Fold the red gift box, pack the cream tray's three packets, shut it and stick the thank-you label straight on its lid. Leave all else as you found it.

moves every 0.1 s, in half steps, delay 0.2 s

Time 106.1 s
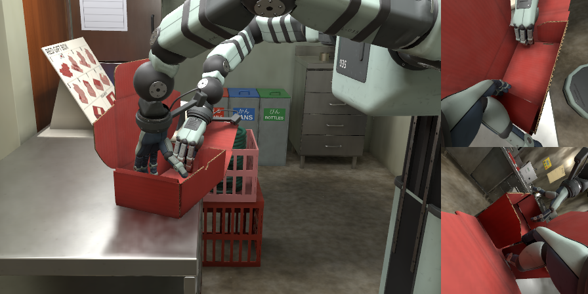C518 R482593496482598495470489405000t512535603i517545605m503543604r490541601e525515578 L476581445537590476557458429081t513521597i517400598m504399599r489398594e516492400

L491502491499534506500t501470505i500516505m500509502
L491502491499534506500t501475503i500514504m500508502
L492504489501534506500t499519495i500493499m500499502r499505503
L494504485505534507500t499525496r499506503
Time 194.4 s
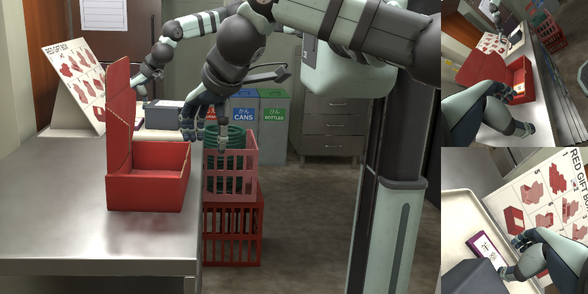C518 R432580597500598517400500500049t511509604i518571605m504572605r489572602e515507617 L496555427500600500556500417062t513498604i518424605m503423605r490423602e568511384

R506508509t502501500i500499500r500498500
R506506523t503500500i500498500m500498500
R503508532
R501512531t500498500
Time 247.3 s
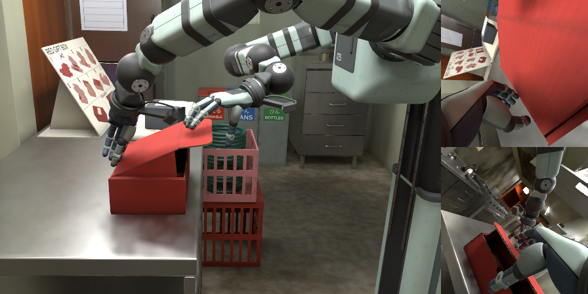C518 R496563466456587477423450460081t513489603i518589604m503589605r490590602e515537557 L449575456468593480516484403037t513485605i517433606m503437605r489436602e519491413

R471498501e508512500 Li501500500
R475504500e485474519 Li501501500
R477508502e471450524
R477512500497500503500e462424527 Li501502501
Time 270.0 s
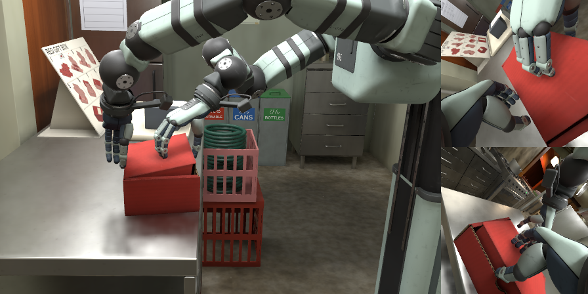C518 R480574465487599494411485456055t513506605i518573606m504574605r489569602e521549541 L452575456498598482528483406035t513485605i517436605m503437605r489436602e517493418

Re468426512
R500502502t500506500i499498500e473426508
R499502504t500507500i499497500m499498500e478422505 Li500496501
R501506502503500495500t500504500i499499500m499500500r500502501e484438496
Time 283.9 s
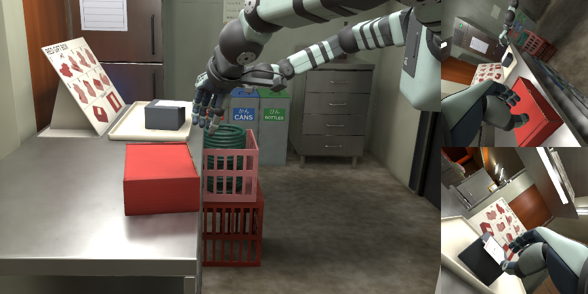C518 R488567597434574508426433509026t513520604i517559606m504559605r489560602e603522596 L496555449478597503523508403027t513480604i518441606m503441605r489440602e553487372

E614513
E596511
E563507
hold
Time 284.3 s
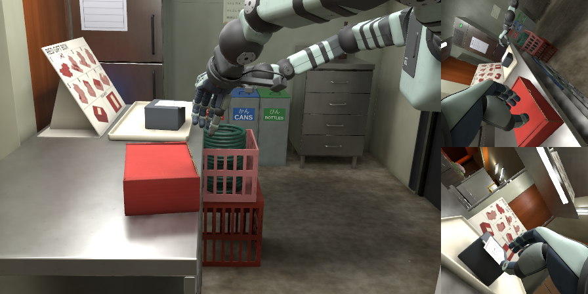C518 R487567596434574508426433509026t513520604i517559606m504559605r489560602e603522596 L496555448478597503523508403027t513480604i518441606m503441605r489440602e553487372

hold
hold
hold
hold
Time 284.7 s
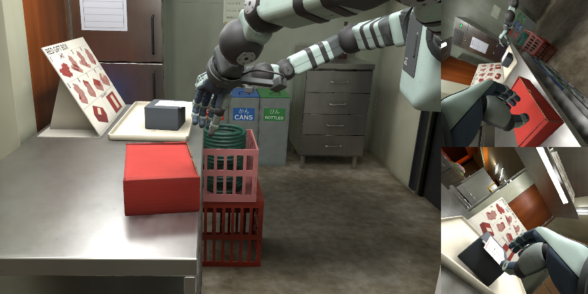C518 R488567596434574508426433509026t513520604i517559606m504559605r489560602e603522596 L496555448478597503523508403027t513480604i518441606m503441605r489440602e553487372

hold
R496512501
R488528502
R484536500
R484534502
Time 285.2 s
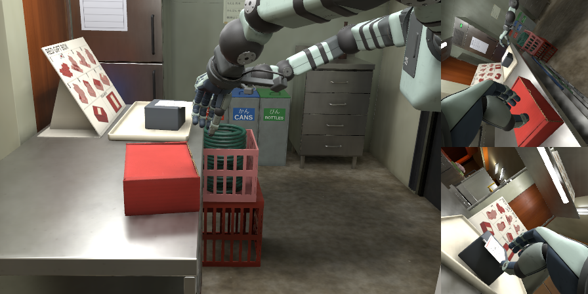C518 R487569597434575508426433509026t513520604i517559606m504559605r489560602e603523596 L496555448478597503523508403027t513480604i518441606m503441605r489440602e553487372

R482524501
R480514501
R480504501
R480500501
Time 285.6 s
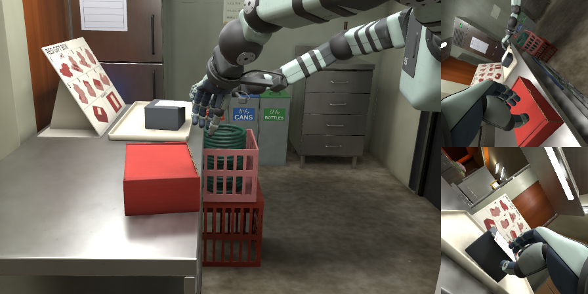C518 R482576597434574508426433509026t513520604i517559606m504559605r489560602e597527593 L496555449478597503523508403027t513480604i518441606m503441605r489440602e553487372

R477498503
R480496501
R488496500
hold
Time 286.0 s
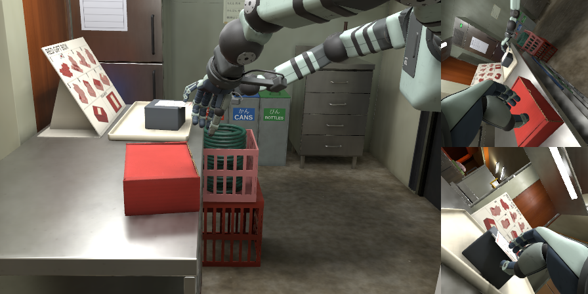C518 R477577598434575508426433509026t513520604i517559606m504559605r489560602e592529590 L496555448478597503523508403027t513480604i518441606m503441605r489440602e553487372

hold
Rt500502500i500497500m500498500r500499500
Rt500505500i500494500m500495500r500495500
Ri500494500m500495500
Rt500504500i500494500m500495500r500496500
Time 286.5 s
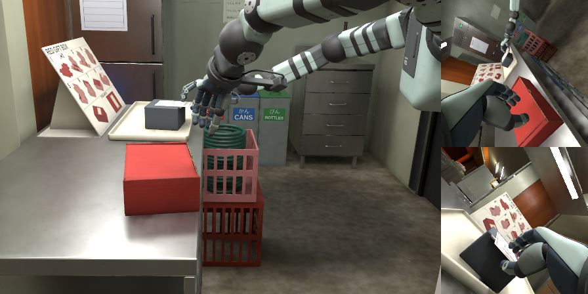C518 R476577598434574508426433509024t513521604i517557606m504558605r489559602e590529589 L496555448478597503523508403027t513480604i518441606m503441605r489440602e553487372

Rt500504500i500494500m500495500r500495500
Rt500504500i500494500m500495500
Rt500504500i500493500m499494500r500495500
Rt500504500i500493500m499494500r500495500
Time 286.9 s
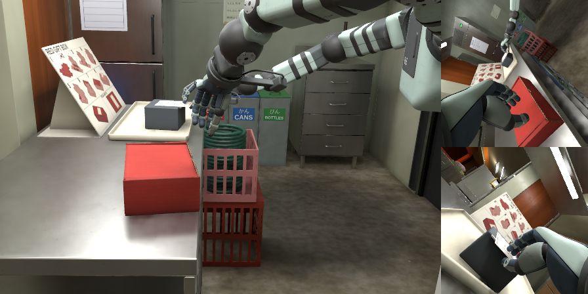C518 R476577598434575508426433509012t513526604i517550606m504552606r489553602e590529589 L496555448478597503523508403027t513480604i518441606m503441605r489440602e553487372

Rt500505500i500498499m500494500r500495500
Rt500503500i500498499m500498499r500495500
Rt500506498i500494498m501498498r500493500
Rt501509497i500494498m500497498r500492500
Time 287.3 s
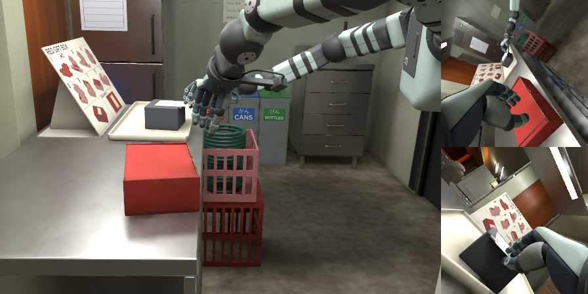C518 R476576598434574508426433509007t513527605i518546606m503547607r489547602e590529589 L496555448478597503523509403027t513480604i518441606m503441605r489440602e553487372

R504500501
R508492499502500502500r501498499
R512486500501500506500i499497499r501497499
R514482498501500508500
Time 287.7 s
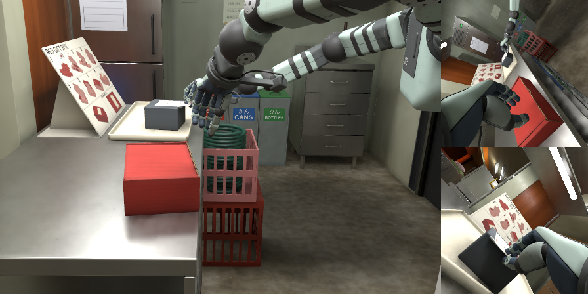C518 R476576598433574508427433509003t513528605i518543606m503545605r489542603e590529589 L496555448478597503523508403027t513480604i518441606m503441605r489440602e553487372

R517476496501500508500i499497499r500498499
R521464497501500510500e521500511
R519454497502500514500t500504499r500498499
R519450497502498516500r500500501
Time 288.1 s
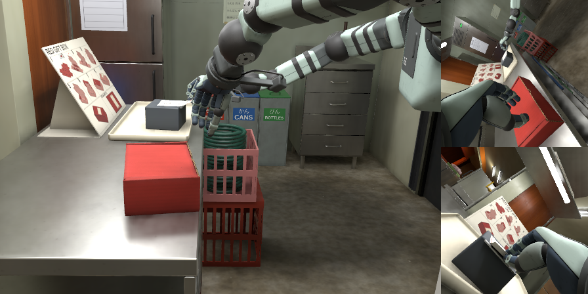C518 R478571598429570509431428509000t513532604i517541605m503544605r490540602e593528591 L496555448478597503523508403027t513480604i518441606m503441605r489440602e553487372

R519446495502498516500t500505498i500498499m500498499
R520444489501500518500i500497499
R520446477501500518500r500499499
R513456451502496514500t501506499
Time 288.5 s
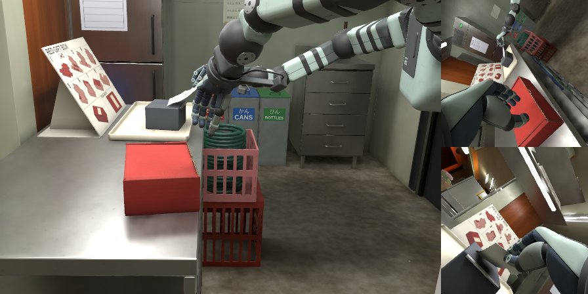C518 R482560597421561510440421507000t513532604i517541605m503544605r489539602e599526594 L496555449478597503523508403027t513480604i518441606m503441605r489440602e553487372

R506470428503494510500
R498484413501494506500
R493494408499494504500e478516487 L494502499t500498500i500502500m500501500r500502500
R493496408500492502500e474520484 L466512499504500501500t500495500i500506500m500505500r500505500
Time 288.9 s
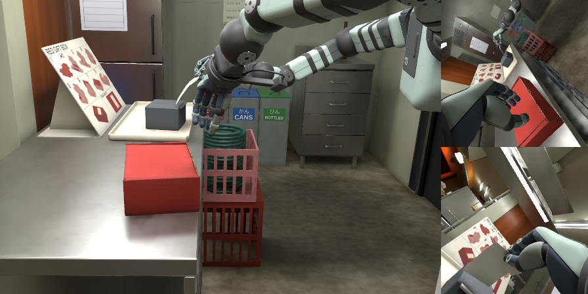C518 R483552583415553508448415504000t513532604i517541605m503544604r489538601e600525594 L496555448478597503523508403027t513480604i518441606m503441605r489440602e553487372

R493498408500492502500 L435522501510500499500
R493498408500494502500 L419530501512500500500t500495500i500506500m500505500r500505500
R493498408500494502500 L415532500512500500500t500496500i500506500m500505500r500505500
R493498408500492502500 L417530500512498500500t500496500i500506500m500505500r500505500
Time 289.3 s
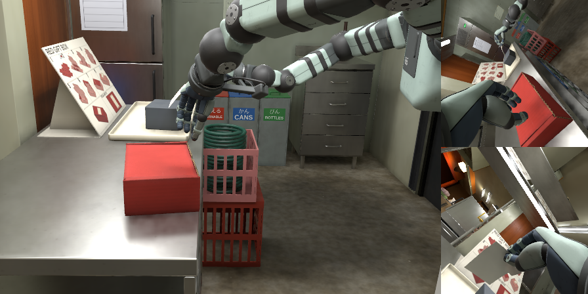C518 R482551565414551503449414502000t513533604i517541605m503544604r489538601e596528592 L486558449478597508523513404018t513476604i518446606m503445605r489445602e549488375

R495496410500492502500e462520470 L425526499510498501500t500496500i500506500m500505500r500505500
R495496410500494502500e460522466 L458514500t500496500i500507500m500505500r500505500
R495496408502494502500e461520464 L488502500504500503500t500496500i500506499m500505500r500505500
R495496408502492502500e457518460 Lt500495500i500505499m500505500r500505500
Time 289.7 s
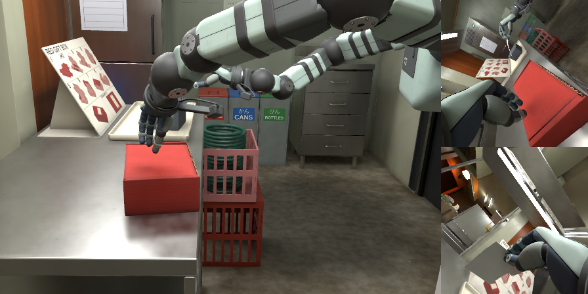C518 R480551545414550499450414500000t513533604i517541605m503544604r489538601e588531587 L468565449479597515524520405007t513472605i518453606m503450605r489451602e540494384

R495496408500494502500e458518456 L504498499t500495500m500505500r500505500
R495496410500494502500e458518452 Lt500495500m500504500
R493498410500494502500e461518448 Lt500497499m500501499
R492498412500494502500e461516446 Lt500493497i500505498m500502499
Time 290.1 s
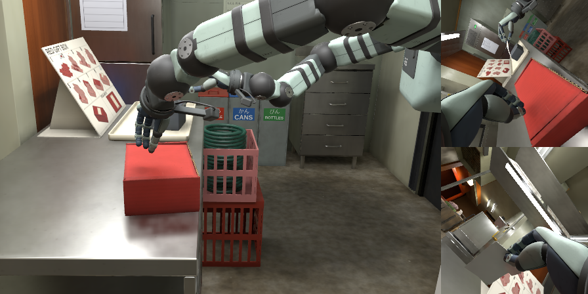C518 R478551522413549494451413497000t513533604i517541605m503544604r489538601e578536576 L468565449478596516524521405000t513467605i518457606m503457605r489457602e539496385

R495498410500492502500e463514444 Lt500495498i500504499
R495496410500492502500e466514441 Lm500501500
R495496410500494502500e467512437
R495496410500494502500t500505498i500497499m501497499e469510433
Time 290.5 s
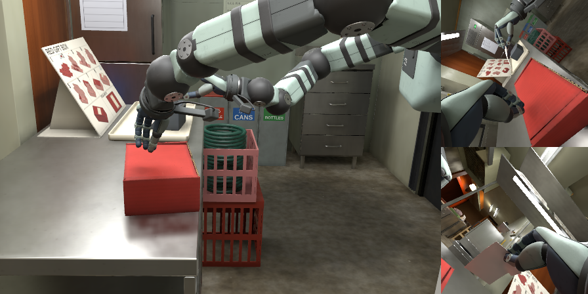C518 R476550505413548490452412495000t513533604i517541605m503544604r489538601e571539567 L468565449478596516524521405000t512465604i518457606m503458605r489458602e539496385

R495496410500494502500e473510432 Li499503499
R495498410500494502500e476508430
R496498417500494502500e481506435
R499496449e490502458
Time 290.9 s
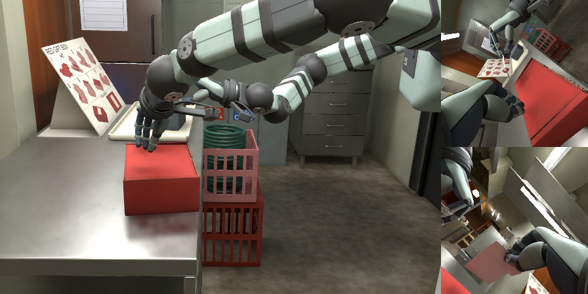C518 R474550485413547486453412493000t513533604i517542605m504543604r489538601e565541553 L468565449478596516524521405000t512465604i518458606m503458605r489458602e539496385

R502498484500498500500e498500486
R504498503
hold
hold
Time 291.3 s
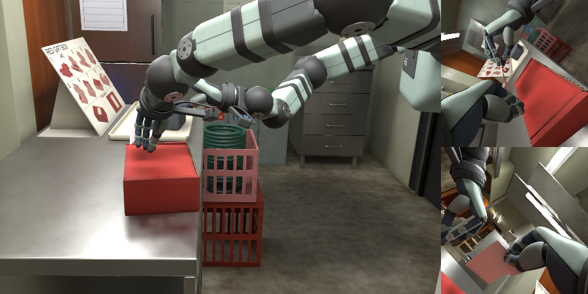C518 R473550475413547484454412491000t513532604i517542605m504543604r489538601e562542543 L468565449478596516524521405000t512465604i518458606m503458605r489458602e539496385

hold
R504498503 L502498498
R506496503
hold
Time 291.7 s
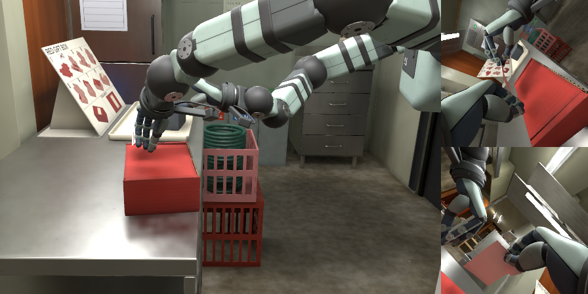C518 R473550475413547484454412491000t513532604i517542605m504543604r489538601e562542543 L468565449478596516524521405000t512465604i518458606m503458605r489458602e539496385

R504498503
hold
L502498500
R500510502496500499500
R494532499490498499500
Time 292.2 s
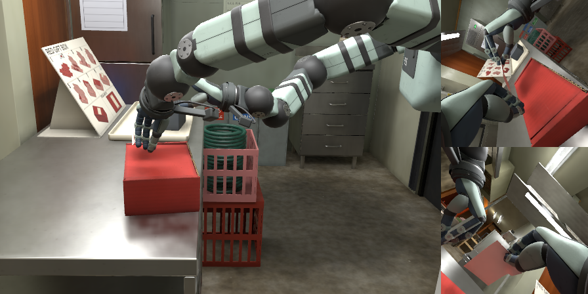C518 R473550476413547484454412491000t513532604i517542605m504543604r489538601e562542544 L468565449478596516524521405000t512465604i518458606m503458605r489458602e539496385

R494542499490498499500
R498540500492498499500
R506536503 L495498518
R514532504 L481500548
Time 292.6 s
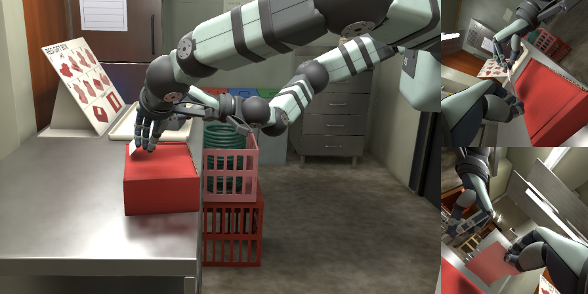C518 R472558475414547480453412497000t513532604i517542605m504543604r489538601e564545541 L468565448478596516524521405000t512465604i518458606m503458605r489458602e539496385

R519528507e513522496 L472502571i500502499
R521528507 L467502578
R519528507 L469508572500498500500t500496499
R518530503 L477520561
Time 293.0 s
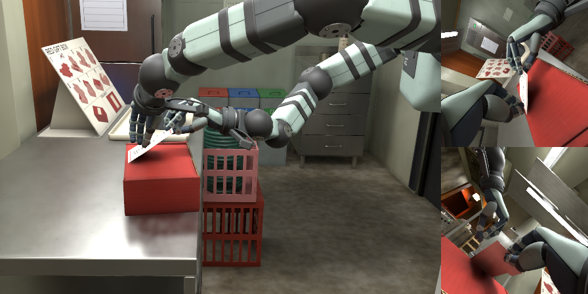C518 R474564476414547480453412497000t513532604i517542605m504543604r489538601e565549540 L462566459478596516524521405000t512466604i518458605m503458605r489458602e535497393

R514522500 L488530543
L499540520t501496498
L505538507
L506532501
